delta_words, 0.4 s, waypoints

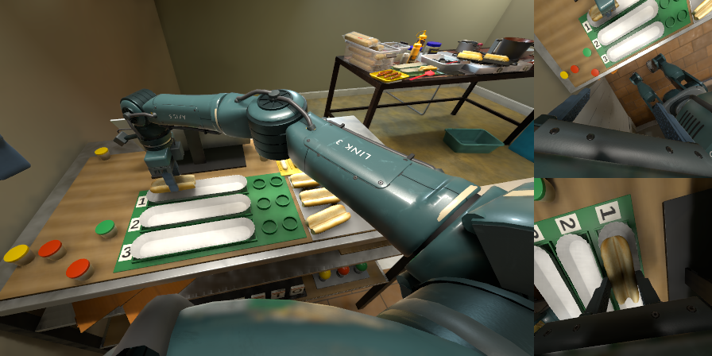R -253 401 405, 1 100 0, -19 0 98, 43. L -258 103 155, 1 100 0, 87 -1 -49, 110. Base. Head -24 44. Camera 477, 0 70 72, 100 0 0

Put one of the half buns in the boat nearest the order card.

R right 2 down 5 away 2 tipaway 0 close 1 L right 0 B500500500
